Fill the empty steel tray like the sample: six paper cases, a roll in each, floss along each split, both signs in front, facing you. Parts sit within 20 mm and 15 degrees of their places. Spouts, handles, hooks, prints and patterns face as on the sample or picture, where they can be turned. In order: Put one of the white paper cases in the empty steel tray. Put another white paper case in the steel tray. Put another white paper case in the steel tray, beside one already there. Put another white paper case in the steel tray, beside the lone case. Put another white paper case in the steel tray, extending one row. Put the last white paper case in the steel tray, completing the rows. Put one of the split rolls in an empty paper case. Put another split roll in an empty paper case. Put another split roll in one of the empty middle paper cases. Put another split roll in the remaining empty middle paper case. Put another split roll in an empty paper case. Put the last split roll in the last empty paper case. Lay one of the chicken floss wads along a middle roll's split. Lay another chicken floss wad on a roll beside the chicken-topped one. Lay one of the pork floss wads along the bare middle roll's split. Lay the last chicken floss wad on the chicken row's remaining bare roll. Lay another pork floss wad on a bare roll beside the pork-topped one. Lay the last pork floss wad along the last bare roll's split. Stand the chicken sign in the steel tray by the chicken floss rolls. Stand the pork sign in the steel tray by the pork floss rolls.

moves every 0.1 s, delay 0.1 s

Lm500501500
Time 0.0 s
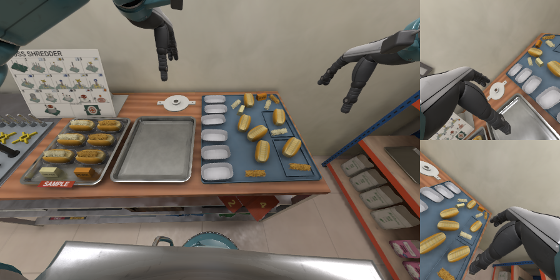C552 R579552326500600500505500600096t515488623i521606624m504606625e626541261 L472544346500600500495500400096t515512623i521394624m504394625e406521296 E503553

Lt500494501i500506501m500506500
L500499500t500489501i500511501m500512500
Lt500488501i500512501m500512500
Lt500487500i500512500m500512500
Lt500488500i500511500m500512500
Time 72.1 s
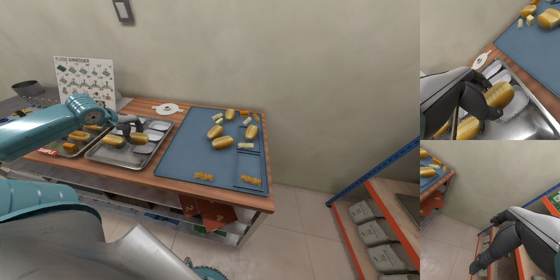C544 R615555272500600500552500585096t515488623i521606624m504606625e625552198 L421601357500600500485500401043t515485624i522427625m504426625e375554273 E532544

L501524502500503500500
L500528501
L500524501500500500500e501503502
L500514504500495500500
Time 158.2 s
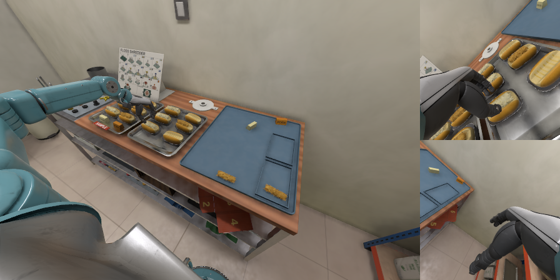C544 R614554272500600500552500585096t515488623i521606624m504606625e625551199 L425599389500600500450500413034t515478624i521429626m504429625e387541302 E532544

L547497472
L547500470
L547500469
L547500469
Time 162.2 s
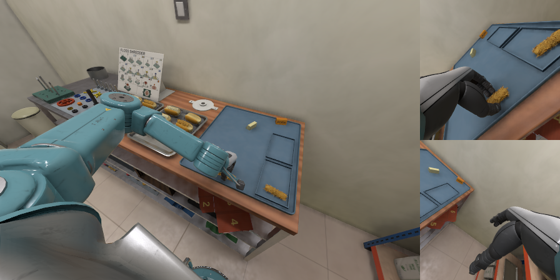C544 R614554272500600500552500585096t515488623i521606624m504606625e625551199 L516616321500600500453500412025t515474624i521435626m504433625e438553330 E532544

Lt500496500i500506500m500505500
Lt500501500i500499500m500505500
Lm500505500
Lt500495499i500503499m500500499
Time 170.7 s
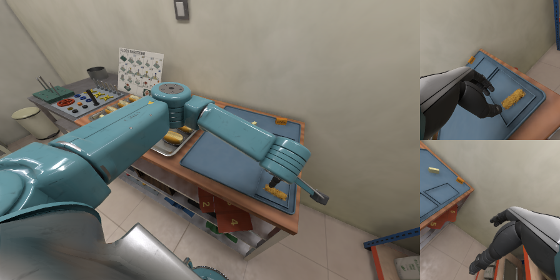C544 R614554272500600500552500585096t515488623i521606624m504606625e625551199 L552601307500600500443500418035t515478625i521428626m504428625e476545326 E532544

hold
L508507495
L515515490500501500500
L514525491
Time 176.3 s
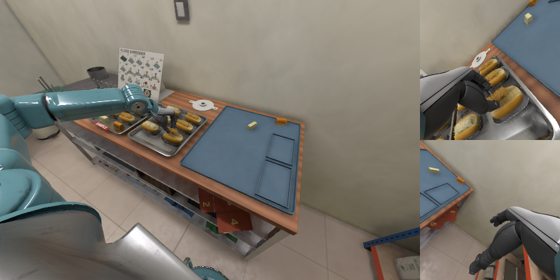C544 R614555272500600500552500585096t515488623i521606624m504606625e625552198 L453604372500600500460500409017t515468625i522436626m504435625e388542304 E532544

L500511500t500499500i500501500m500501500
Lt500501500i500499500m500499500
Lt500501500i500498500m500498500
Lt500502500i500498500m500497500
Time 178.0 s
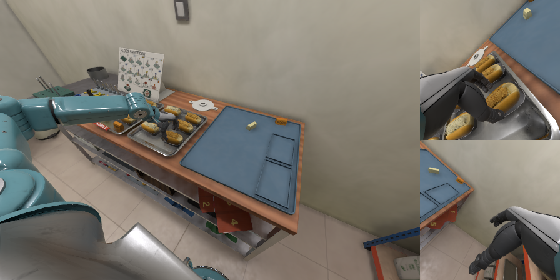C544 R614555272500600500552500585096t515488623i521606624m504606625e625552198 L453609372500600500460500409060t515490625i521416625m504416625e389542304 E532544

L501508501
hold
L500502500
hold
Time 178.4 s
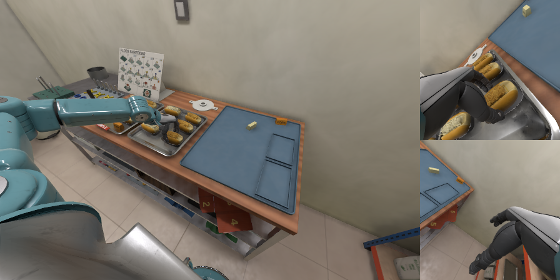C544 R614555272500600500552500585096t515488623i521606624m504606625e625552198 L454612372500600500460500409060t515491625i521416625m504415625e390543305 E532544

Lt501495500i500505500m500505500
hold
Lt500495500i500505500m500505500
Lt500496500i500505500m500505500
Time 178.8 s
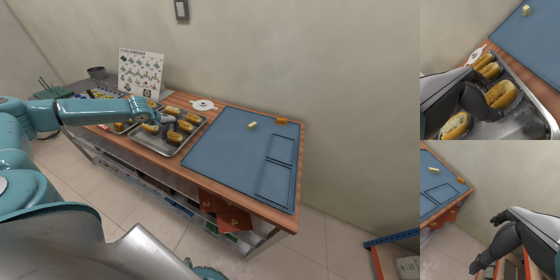C544 R614555272500600500552500585096t515488623i521606624m504606625e625552198 L454612372500600500460500409052t515487625i521420625m504420625e390543305 E532544

Lt500501500i500505500m500505500
Lt500501500i501500500m501500500
Lt500495499i500501500
Lm500499500
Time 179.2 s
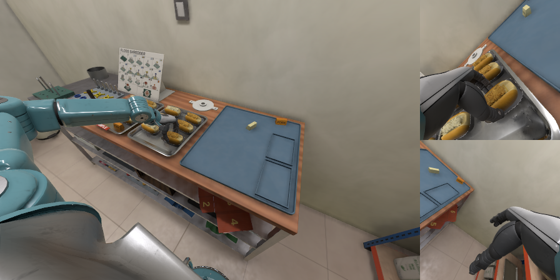C544 R614555272500600500552500585096t515488623i521606624m504606625e625552198 L454612372500600500460500409051t515488625i521422625m504422625e390543305 E532544

L500498500i500502500m500502500
L500496500t500497500i500504500
L500495504500498500500
L500497511500494500500t500497500m500503499
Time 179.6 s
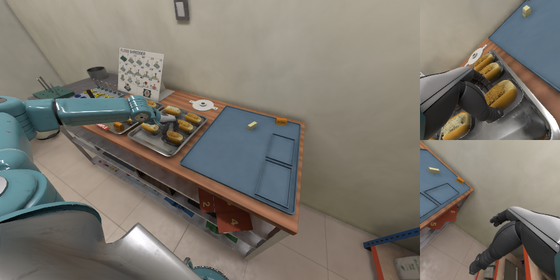C544 R614555272500600500552500585096t515488623i521606624m504606625e625552198 L453611372500600500460500408048t515486624i521423625m504422626e389543305 E532544

L500500512500494500500t500496500
L499503506
L499504501500500500500t500498500i500501500m500501500
Lt500501500i500499500m500499500
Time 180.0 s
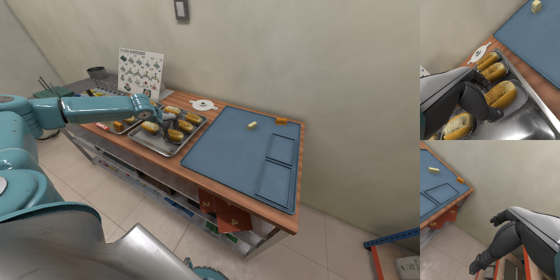C544 R614555272500600500552500585096t515488623i521606624m504606625e625552198 L453611375500600500465500406047t515486624i521424626m504424625e391543307 E532544

L500501500m500498500
Lt500502500i500498500m500498500
Lt500503500i500497500m500497500
Lt500503500i500497500m500497500
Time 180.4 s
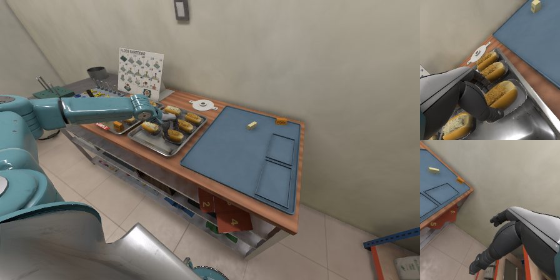C544 R614555272500600500552500585096t515488623i521606624m504606625e625552198 L453612375500600500465500406051t515487624i521422626m504422625e391543307 E532544

Lt500503500i500497500m500497500
Lt500501500i500497500m500497500
hold
hold
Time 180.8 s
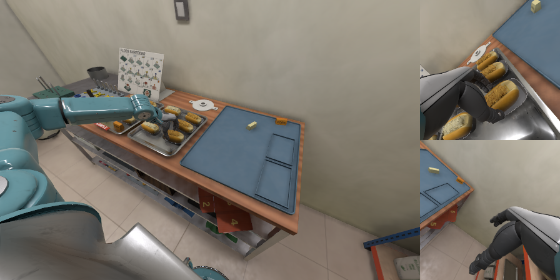C544 R614555272500600500552500585096t515488623i521606624m504606625e625552198 L453612375500600500465500406057t515490624i521418626m504418625e391543307 E532544

L499500500
hold
hold
hold
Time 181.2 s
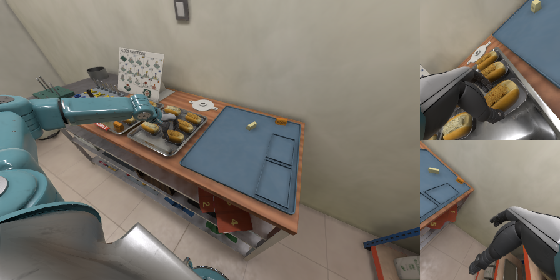C544 R614555272500600500552500585096t515488623i521606624m504606625e625552198 L453612375500600500465500406058t515490624i521418626m504417625e391543307 E532544

L500488500t500501500i500498500m500498500
L499475502500501500500t500502500i500497500m500497500
L495467511500504500500t500506500i500493500m500493500
L490467521500508500500
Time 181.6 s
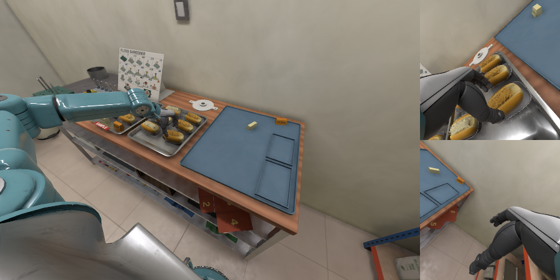C544 R614555272500600500552500585096t515488623i521606624m504606625e625552199 L452603377500600500463500407063t515492624i521414626m504414625e390542306 E532544

L485476532500512500500
L482487537500514500500m500499500
L483495535500514500500e514497515
L486498529501512500500
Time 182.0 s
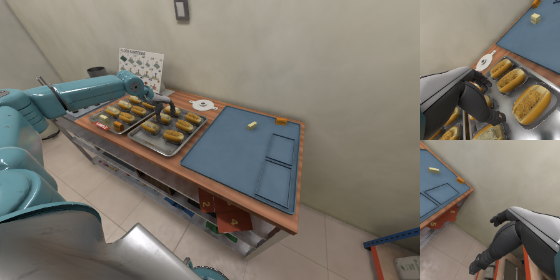C544 R614555272500600500552500585096t515488623i521606624m504606625e625552198 L446596389500600499449500414071t515496624i521410626m504410625e393542309 E532544

L492498517
hold
hold
L500501500500500500500
hold
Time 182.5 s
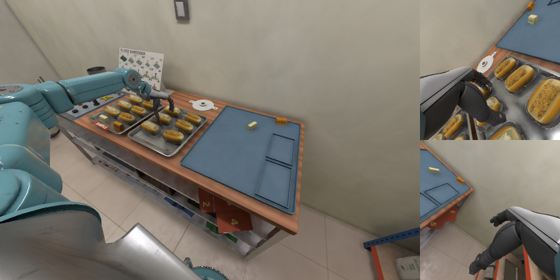C544 R614554272500600500552500585096t515488623i521606624m504606625e625552199 L443596395500600500442500419071t515496624i521410626m504410625e397541312 E532544

L500500500
B502498498
B508490491
B517480483
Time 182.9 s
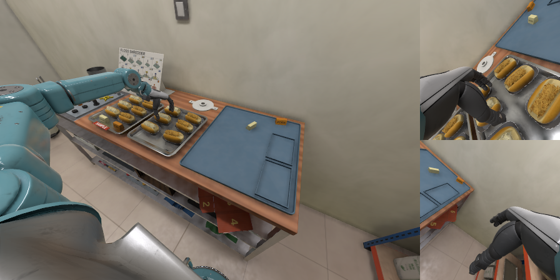C544 R615554272500600500552500585096t515488623i521606624m504606625e626552198 L443596395500600500442500419071t515496624i521410626m504410625e399541313 E532544

B526470474
B532462467
B536456463
B538453461
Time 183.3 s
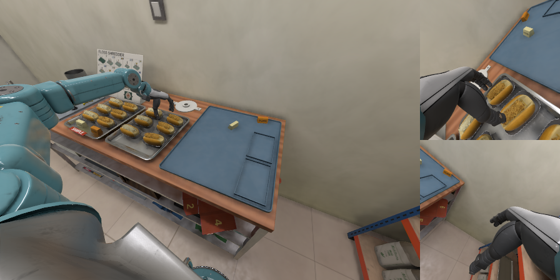C544 R615554272500600500552500585096t515488623i521606624m504606625e625551198 L444596395500600500442500419071t515496624i521410626m504410625e397541312 E532544

B538453460
B536455461
B532460466
B527467472
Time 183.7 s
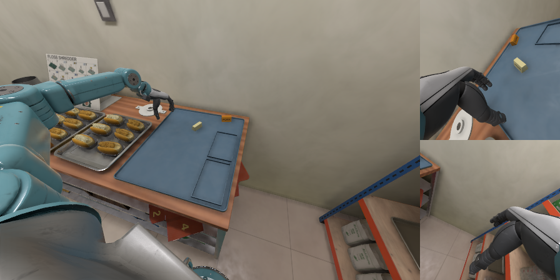C544 R614555272500600500552500585096t515488623i521606624m504606625e624551198 L443596395500600500442500419071t515496624i521410626m504410625e396541312 E532544

B520477479
B511487488
hold
hold
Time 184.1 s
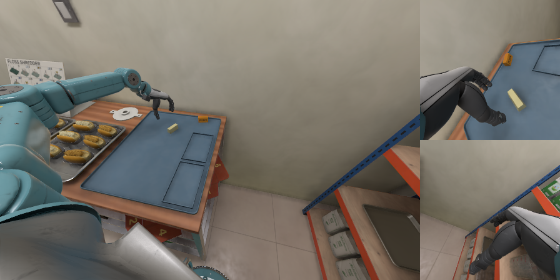C544 R614555272500600500552500586096t515488623i521606624m504606625e624551198 L443596395500600500442500419071t515496624i521410626m504410625e396541312 E531544

hold
hold
hold
hold
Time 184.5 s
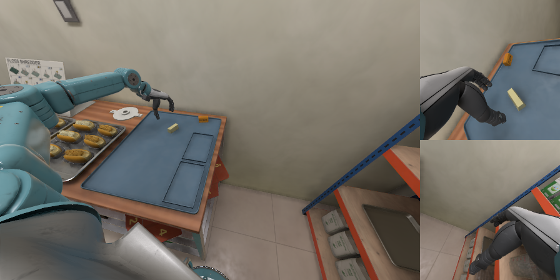C544 R614554272500600500552500585096t515488623i521606624m504606625e625552198 L443596395500600500442500419071t515496624i521410626m504410625e397541312 E532544

hold
hold
L505510500
L508517500500501500500
L506514500
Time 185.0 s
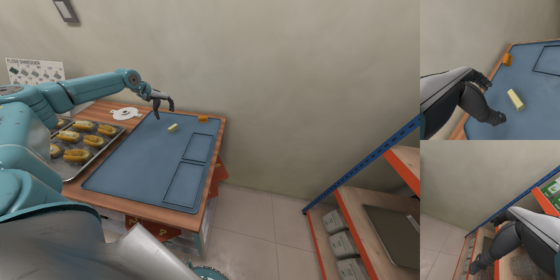C544 R614554272500600500552500585096t515488623i521606624m504606625e625552199 L445598395500600500442500419071t515496624i521410626m504410625e398542313 E532544

L503505500
hold
L500500500
hold
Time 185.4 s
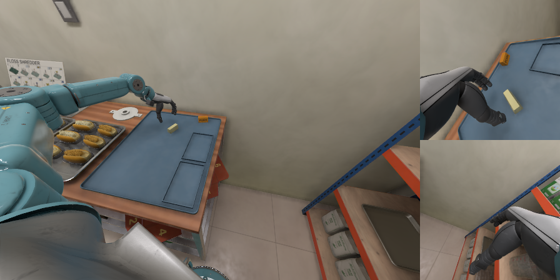C544 R614554272500600500552500585096t515488623i521606624m504606625e625552199 L446601395500600500441500419071t515496624i521410626m504410625e398542314 E532544

L504504497
L510510492
L512519490
L508526493500501500500
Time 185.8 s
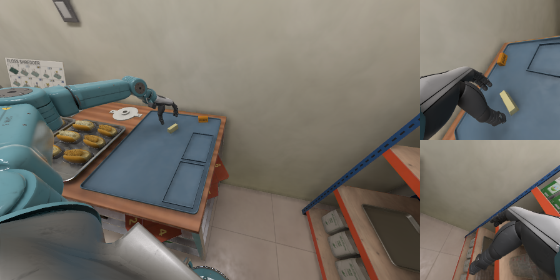C544 R614554272500600500552500585096t515488623i521606624m504606625e625552199 L448604393500600500441500419071t515496624i521410626m504410625e398542313 E532544

L504529497t500495500i500504500m500505500
L501525499
L500516500i500504500m500505500
L500507500t500496500i500504500m500505500
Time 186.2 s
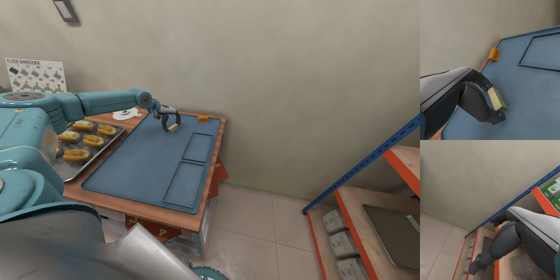C544 R614554272500600500552500585096t515488623i521606624m504606625e625552198 L450615392500600500440500420062t515492624i521414626m504415625e399545314 E532544

Lt500496500i500504500m500505500
Lt500496500i500504500m500505500
Lt500496500i500505500m500505500
Lt500501500i500505500m500500501
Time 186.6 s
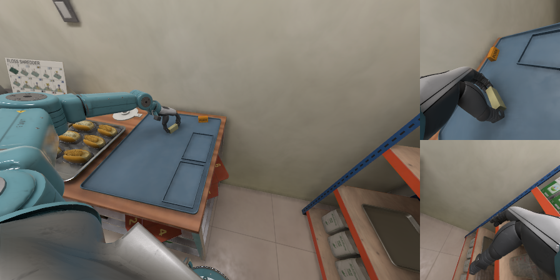C544 R614554272500600500552500585096t515488623i521606624m504606625e625551199 L450615392500600500440500420054t515488624i521419626m504420625e399545315 E532544

Li500505500m500499500
Lt500497500i500501500m500501500
Lt501492499i500501499m500502499
L501499499499499500500
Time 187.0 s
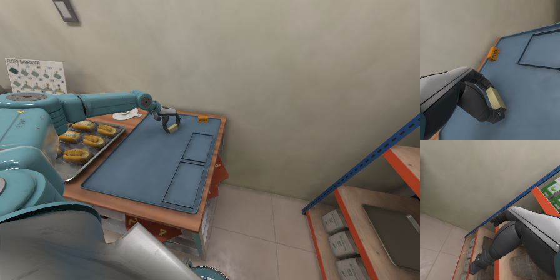C544 R614554272500600500552500585096t515488623i521606624m504606625e625551198 L450615392500600500440500420054t515489624i521421626m504420625e399545315 E532544

Lt500494500i500503500m500503500
Li500504500
hold
hold
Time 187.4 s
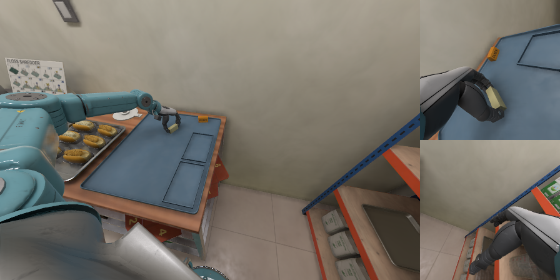C544 R614554272500600500552500585096t515488623i521606624m504606625e625551199 L450615392500600499441499419053t515488625i521420625m504420626e399545315 E532544

L500485500
L498470499500499500500
L489459496501496500500
L479457491500491501500
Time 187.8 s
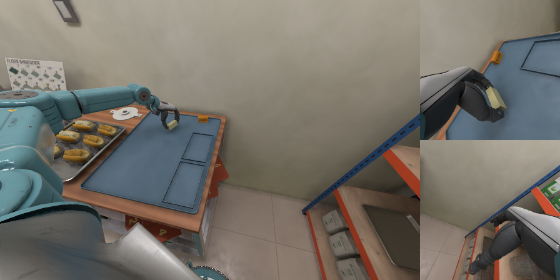C544 R614554272500600500552500585096t515488623i521606624m504606625e625551198 L449607391500600500442500419053t515488625i521421625m504421626e398544314 E532544

L468462487500486500500
L461472484500483500500
L457483482500482500500
L457491482500482500500
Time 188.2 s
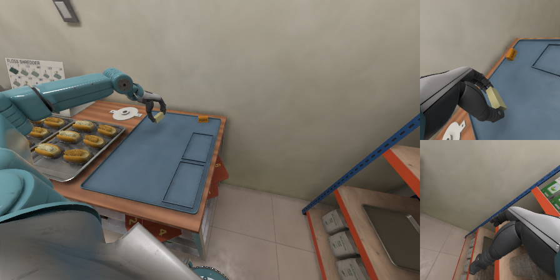C544 R614554272500600500552500585096t515488623i521606624m504606625e625552199 L433592385500600500463500407053t515488625i521421625m504421626e386540301 E532544

L457497481499481500500
L457499482499481500500e483502472
L457500482500481500500e485504472
L458500482500481500500
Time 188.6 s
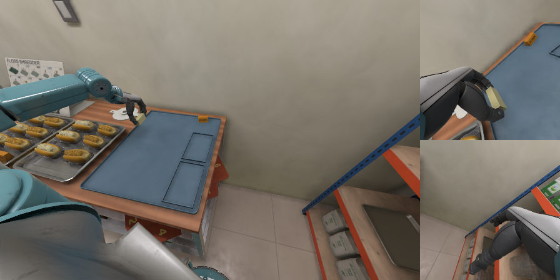C544 R614554272500600500552500585096t515488623i521606624m504606625e625551198 L417591378500600500487500401053t515488625i521421625m504421626e380539291 E532544

L458500481500482500500
L457501481499482501500
L457500482499481501500
L457500483500481500500
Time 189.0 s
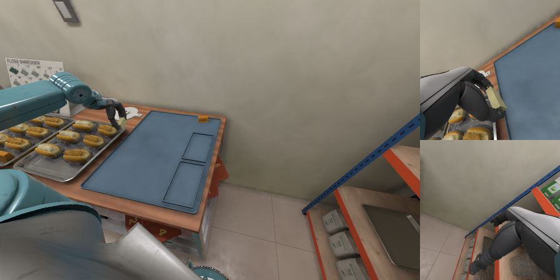C544 R614554272500600500552500585096t515488623i521606624m504606625e625552199 L399591370500600500514500401053t515488625i521421625m504421626e375540279 E532544

L457500482500481500500e494502476
L457500482500481500500e496503480
L457500482500482500500e497502482
L457500482500482501500e497500482
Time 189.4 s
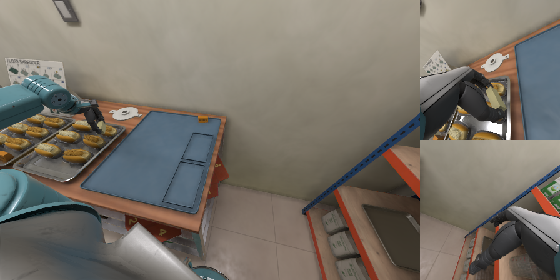C544 R614554271500600500552500585096t515488623i521606624m504606625e625551199 L379591361500600500544500410053t515488625i521421625m504421626e372540267 E532544

L457500482500481501500e498498485
L457500481500481500500e498499486
L457500482500481500500e499501488
L457500482500481500500e499500491
